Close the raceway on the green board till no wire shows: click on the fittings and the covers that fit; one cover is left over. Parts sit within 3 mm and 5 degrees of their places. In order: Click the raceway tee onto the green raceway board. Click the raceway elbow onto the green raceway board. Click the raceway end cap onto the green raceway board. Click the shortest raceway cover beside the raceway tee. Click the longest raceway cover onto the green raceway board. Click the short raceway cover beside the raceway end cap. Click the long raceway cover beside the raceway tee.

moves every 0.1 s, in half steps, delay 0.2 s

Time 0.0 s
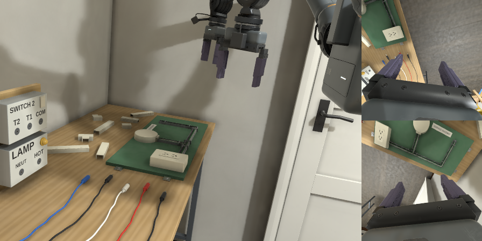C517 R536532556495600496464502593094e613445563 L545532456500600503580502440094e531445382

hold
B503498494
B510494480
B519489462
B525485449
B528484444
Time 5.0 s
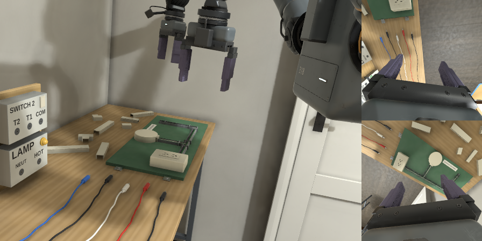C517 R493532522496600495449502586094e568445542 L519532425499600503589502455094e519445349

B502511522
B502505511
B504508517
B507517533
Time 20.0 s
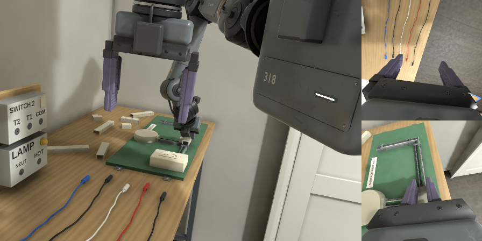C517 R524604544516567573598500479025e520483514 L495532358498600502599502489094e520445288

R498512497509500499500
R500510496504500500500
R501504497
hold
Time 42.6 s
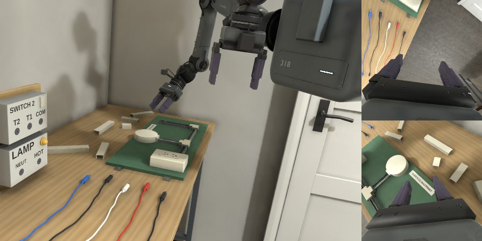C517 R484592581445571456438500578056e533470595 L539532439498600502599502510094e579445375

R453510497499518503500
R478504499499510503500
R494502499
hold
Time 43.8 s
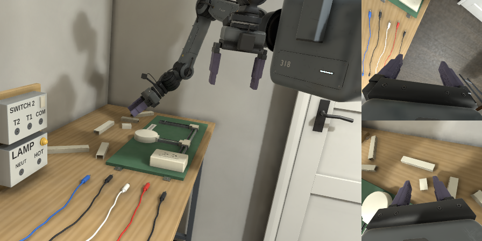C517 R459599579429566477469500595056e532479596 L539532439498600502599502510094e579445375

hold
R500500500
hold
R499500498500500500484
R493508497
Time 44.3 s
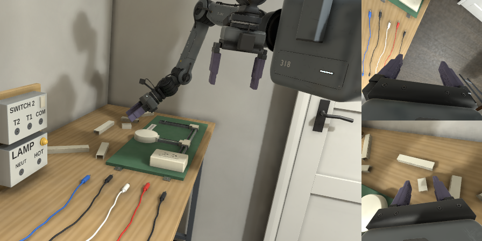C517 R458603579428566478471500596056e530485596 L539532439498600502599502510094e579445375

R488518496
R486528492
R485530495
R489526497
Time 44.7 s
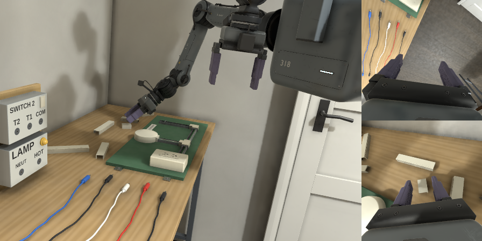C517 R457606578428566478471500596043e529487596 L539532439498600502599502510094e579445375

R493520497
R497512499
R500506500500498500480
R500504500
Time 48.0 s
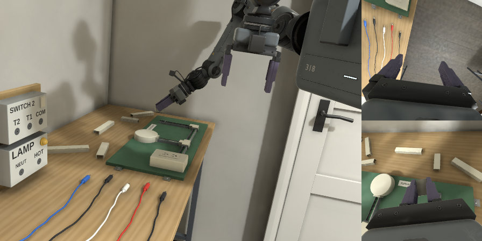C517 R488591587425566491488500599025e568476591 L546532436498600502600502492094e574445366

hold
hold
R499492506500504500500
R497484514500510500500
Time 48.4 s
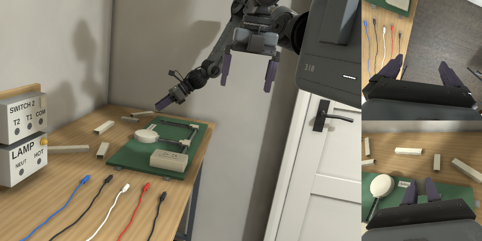C517 R488591587425566491488500599025e568476592 L546532436498600502600502492094e574445366

R494488528500518500500
R494500539500528500500
R496516545500532500500
R500532545500532500500
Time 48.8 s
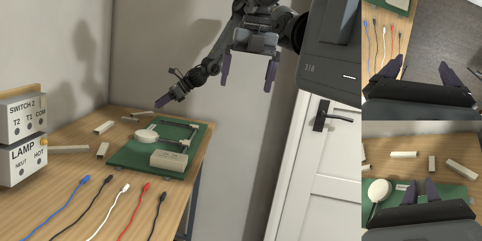C517 R487589592425566499499500600025e569474591 L546532436498600502600502492094e574445366

R509546532500524500500
R515554516502516499500
R515546505
R512528500500502500500
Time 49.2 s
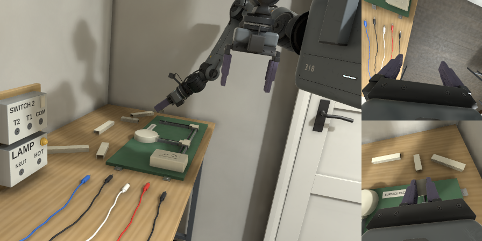C517 R488597600426566514519500598025e567479592 L546532436498600502600502492094e574445366

R506512501
hold
R499500498
hold
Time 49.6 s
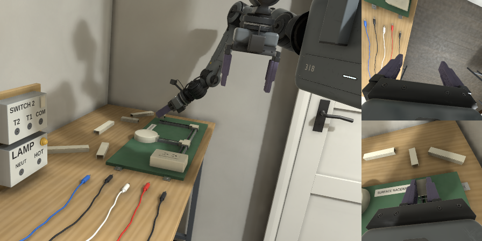C517 R490603600427566516521500598025e566485593 L546532436498600502600502492094e574445366

hold
hold
R500512500
R500524500
R505522497
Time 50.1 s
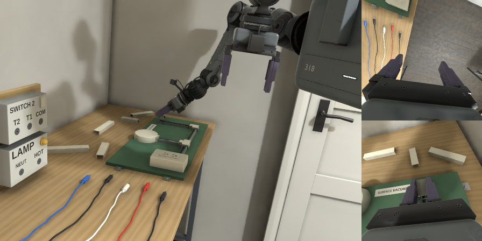C517 R489603600427566516521500598025e566485593 L546532436498600502600502492094e574445366

R508514497
R504512500
R500514500
R500510500
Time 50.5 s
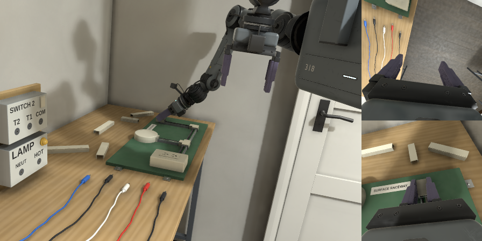C517 R490607600427566516521500598025e565488593 L546532436498600502600502492094e574445366

hold
hold
R503510498
R505516497
R507524493
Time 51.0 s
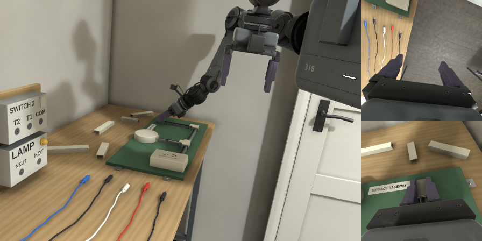C517 R490608600426566516521500598025e564490593 L546532436498600502600502492094e574445366

R509528492
R509528492
hold
R506520494
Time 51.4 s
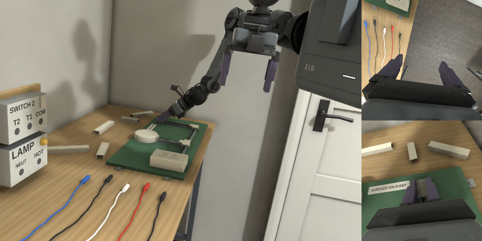C517 R490609600426565516521500598025e564491593 L546532436498600503600502492094e573445366

R503510498
R502504499
R500502500
R500500500
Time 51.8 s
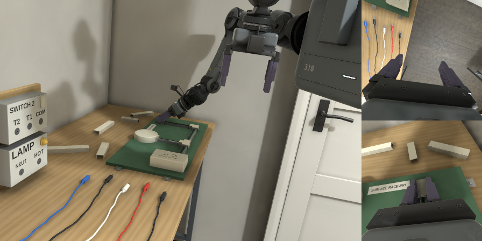C517 R490609600426565516521500598025e564491593 L546532436498600502600502492094e573445366

hold
hold
R500500500500500500515
R502500499
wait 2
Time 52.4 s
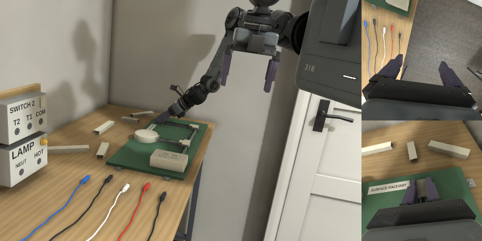C517 R490609600426566516521500598025e564490593 L546532436498600502600502492094e574445366

hold
hold
hold
hold
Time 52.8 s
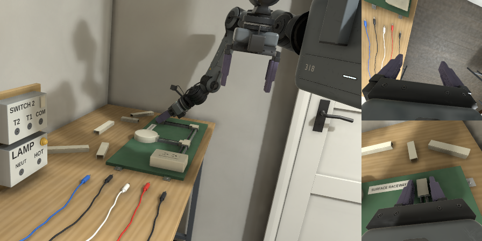C517 R491609600427566516521500598040e564490593 L546532436498600502600502492094e574445366

R500482500
R494460502500500500516
R469438503500498500500
R444432502500496500500
R419452503500494500500
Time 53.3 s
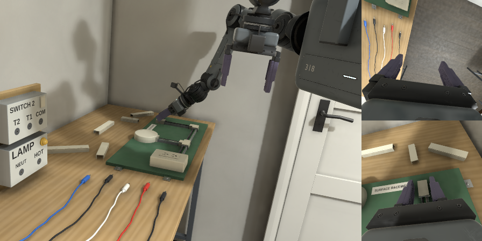C517 R490604600426566516521500598040e565486593 L546532436498600502600502492094e574445366

R402482505500492500500
R398510503498492501500
R408532504499494503500
R438542503501496502500
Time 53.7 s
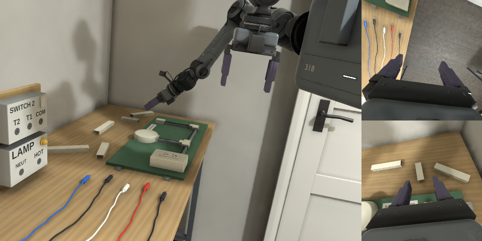C517 R473595601426566513517500599056e565484592 L546532436498600502600502492094e574445366

R469540500
R491524501
hold
hold
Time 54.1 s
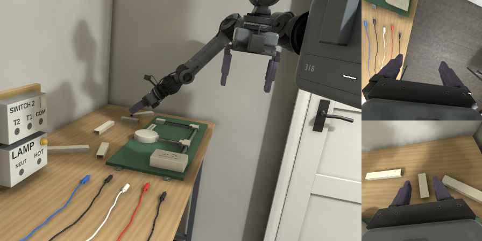C517 R459601601425565510513500599056e560498591 L546532436498600502600502492094e574445366

hold
R494510499500500500484
R488520500
R484528501499498498500
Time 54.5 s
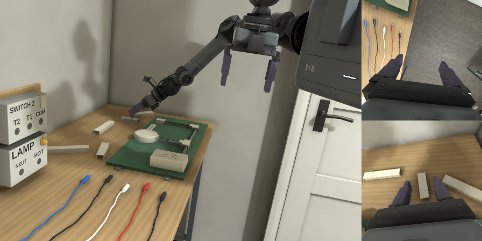C517 R459603602425565510513500599056e560499591 L546532436498600502600502492094e574445366

R484530501
R489526502
R493520500
R496512500
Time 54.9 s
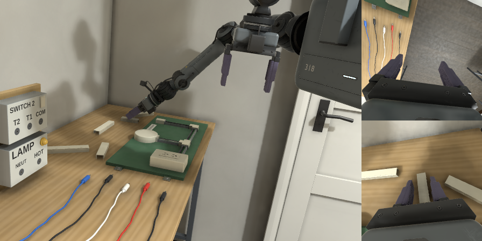C517 R456609602425566509512500599043e558506590 L546532436498600502600502492094e574445366

R498506501501500502480
hold
R503504501
hold
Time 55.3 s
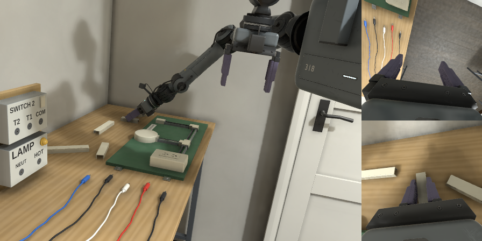C517 R455611602425565509512500599026e557509589 L546532436498600502600502492094e574445366

R502504499499500498492
hold
hold
R502486499
R505464497
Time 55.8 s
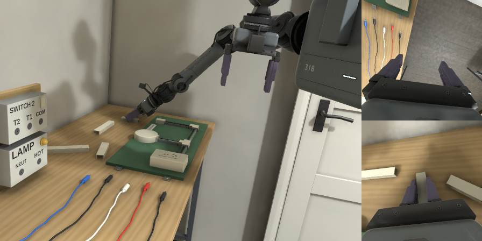C517 R455611602425565509512500599025e557509589 L546532436498600502600502492094e574445366

R515440483500502500500
R530430462
R546442442501502497500
R556458432500502496500
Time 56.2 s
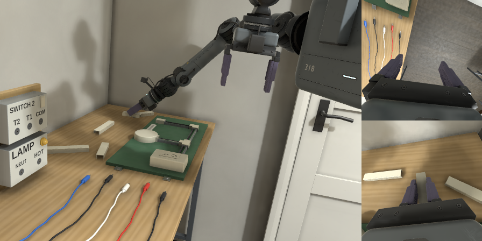C517 R457602599425565510513500599025e559502591 L546532436498600502600502492094e574445366

R564472425498502497500
R565480423498502497500e524462504
R566488421500502496500e518474503
R565492419501504497500
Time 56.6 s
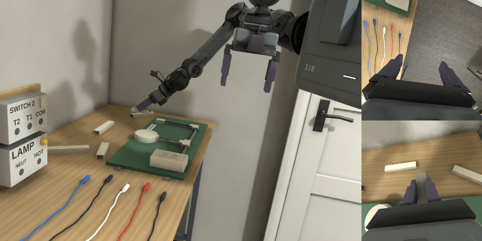C517 R468594586427567511515500599025e564486592 L546532436498600502600502492094e574445366

R563496420499504498500
R565500419498502497500
R563502420498502497500
R563506420499504498500
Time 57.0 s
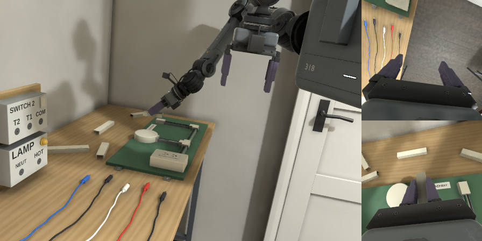C517 R485592566429569513518500598025e566481592 L546532436498600502600502492094e573445366

R563514420500504496500
R560522422
R544534435499502498500
R527542452499502498500
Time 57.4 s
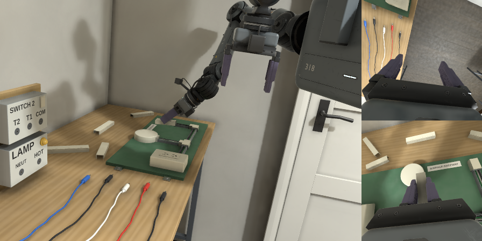C517 R498593548431571514520500598025e565485592 L546532436498600502600502492094e573445366

R508536476
R497526492
R496516500
hold
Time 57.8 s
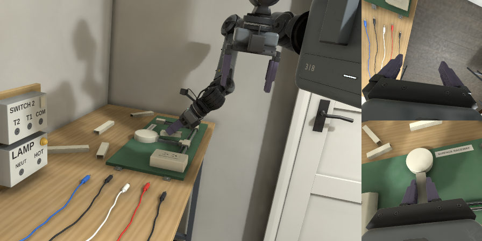C517 R503601539432572514521501598025e561498592 L546532436498600502600502492094e573445366

hold
hold
R497500499
R496500500
R494508502
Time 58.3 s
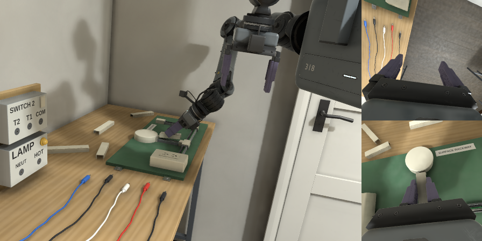C517 R503603539432572514521501598025e560500591 L546532436498600502600502492094e573445366

R496514500
R496512500
R494508502
R493508497502500506500
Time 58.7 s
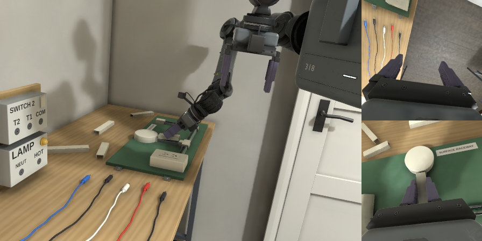C517 R502605539432572514521501598025e560502591 L546532436498600502600502492094e573445366

R496508498503500512500
R498512501503500512500
R501516502501500509500
R500512500500500504500
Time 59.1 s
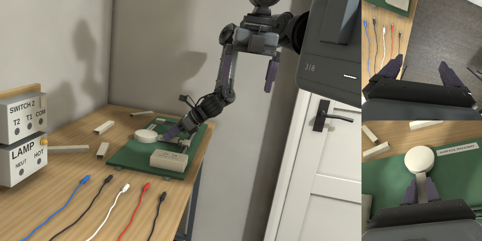C517 R502607539428568515521500598025e560507590 L546532436498600502600502492094e573445366

hold
hold
R502508499
R506514498
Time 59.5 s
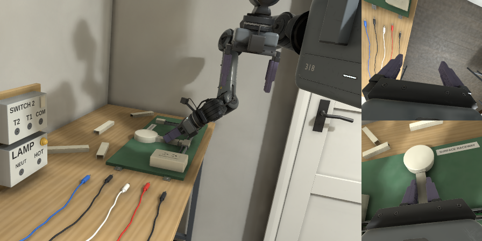C517 R502608540426565516521500598025e560513589 L546532436498600502600502492094e573445366

R508522497
R512528497
hold
hold
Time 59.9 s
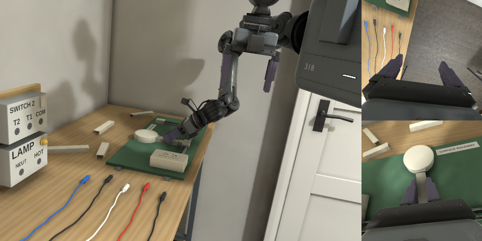C517 R502608540425564516521501598025e560514589 L546532436498600503600502492094e573445366

R508518497
R503510498
R502504499
R500500500
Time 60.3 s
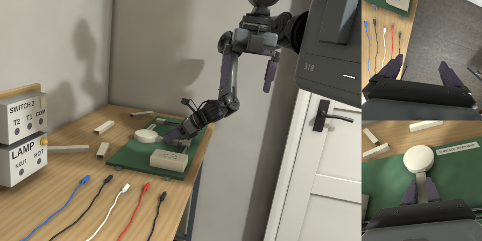C517 R502608540425564516521500598025e560515589 L546532436498600502600502492094e573445366

R500498500
hold
hold
R500500500499500498515
R502500499
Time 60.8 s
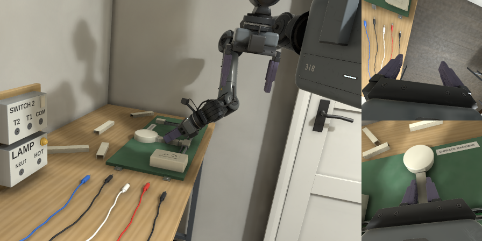C517 R502608540425565516521500598025e560514589 L546532436498600502600502492094e574445366

hold
hold
hold
hold
hold
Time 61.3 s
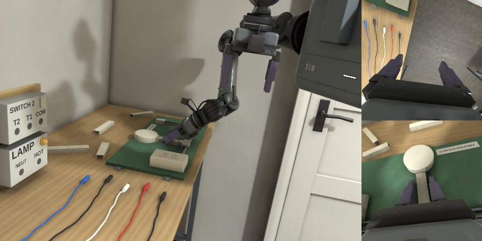C517 R502608540426565516521501598040e560513589 L546532436498600502600502492094e573445366

hold
R499482498
R493462497500498500516
R468446487500494500500
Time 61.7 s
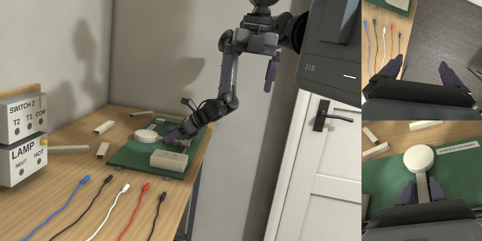C517 R502608539426565516521501598040e560513589 L546532436498600502600502492094e573445366

R442438472500488500500
R422448462500484500500
R411466459500482500500
R407480457500480500500
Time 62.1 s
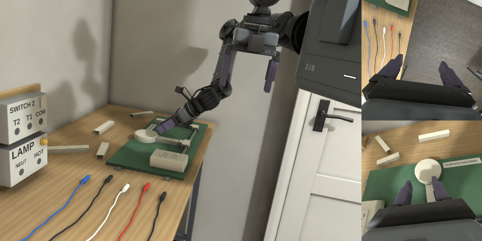C517 R493596535425565511515501599056e560503591 L546532436498600502600502492094e573445366

R406488455500478500500
R403492455500478500500
R403496455501480502500
R403500455501480502500
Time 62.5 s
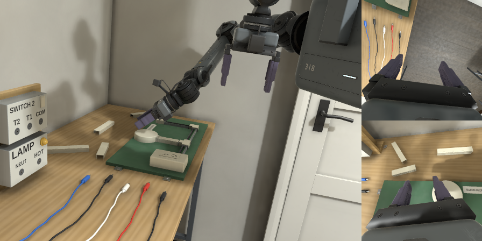C517 R472592526424564500500501600056e556505589 L546532436498600502600502492094e573445366

R404504452500480500500
R402506453500480500500e454546458
R405508454501480502500
R406512455499480503500
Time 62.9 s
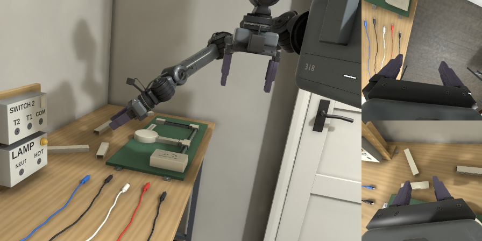C517 R450592515424564488485500599056e548516583 L546532436498600502600502492094e573445366

R406520455498480501500
R410528458498480501500
R418534460501482502500
R445538473501488502500
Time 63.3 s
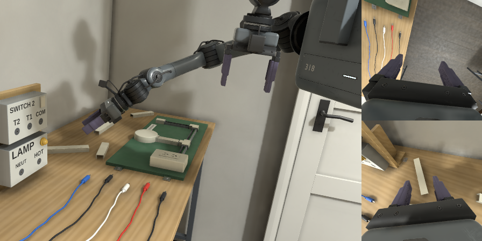C517 R428595506426563476470501595056e537526570 L546532436498600502600502492094e574445366

R470534486501494502500
R489522497
R498508501500500500500
hold
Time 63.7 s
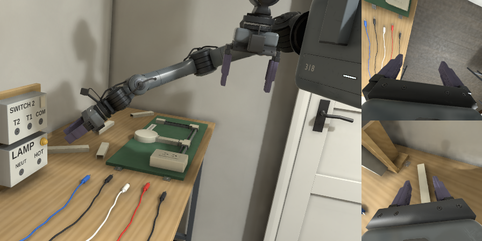C517 R418603500428563471462500593056e530532557 L546532436498600502600502492094e573445366

hold
R493510497500500500484
R488520496
R486526492
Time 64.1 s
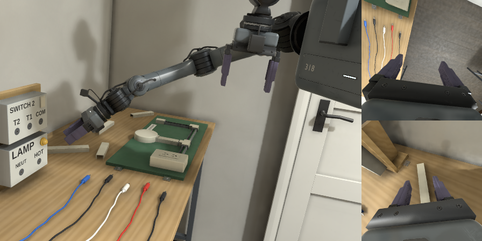C517 R418603501428563471462500593056e530533557 L546532436498600502600502492094e573445366

R487528494
R491524496
R494520499
R497514499
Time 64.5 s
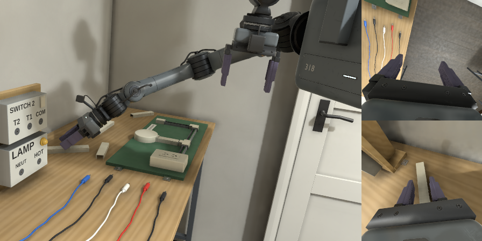C517 R415609499428563470462500592040e528536551 L546532436498600502600502492094e573445366

R499508498500500500480
R500504500
hold
hold
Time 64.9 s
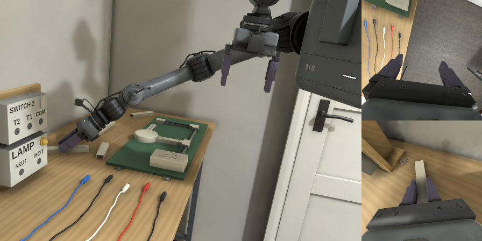C517 R414612499428563470462500593025e527537549 L546532436498600502600502492094e573445366

R502482503500500500492
R509460506500498500500
R528440515498492501500
R556434529498486501500
R579446540500480500500
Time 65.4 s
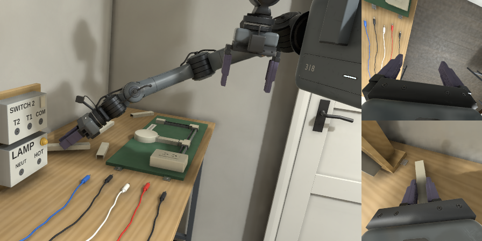C517 R414609499428563470462500592025e528535552 L546532436498600502600502492094e574445366

R590462545500476500500
R595474546498474501500
R599480549498474501500
R599486549498474501500
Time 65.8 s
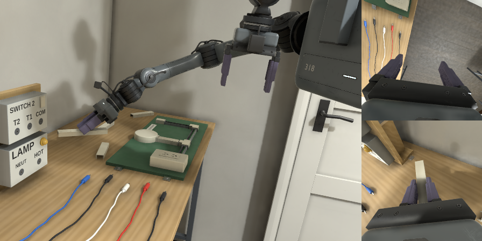C517 R430596507432562461450500586025e538525571 L546532436498600502600502492094e573445366

R599490549498474501500
R601492548498474501500
R600494550497474499500
R600496550497474499500
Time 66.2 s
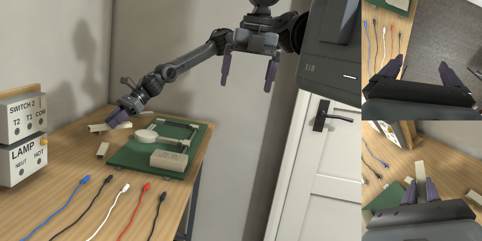C517 R449593517439561450436500577025e551511585 L546532436498600502600502492094e573445366

R601496552498474501500
R601500552498474501500
R599502551500474500500
R599504551500474500500e528458506
